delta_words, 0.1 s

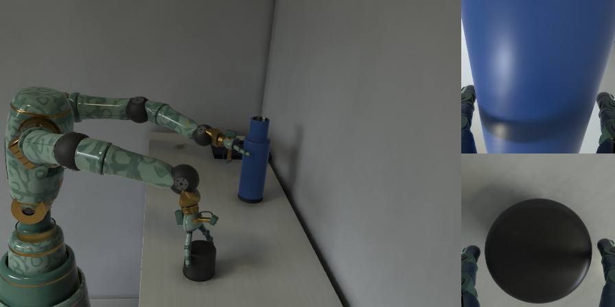R -11 609 897, 28 95 -15, -48 0 -88, 83, tips 0 -50 96, 0 49 97. L 121 500 1281, 90 0 -44, 44 0 90, 83, tips 0 50 96, 0 -49 97. Camera 1567, 4 38 93, 100 -9 0

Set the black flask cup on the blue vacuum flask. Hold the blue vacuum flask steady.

R right 0 L right 0
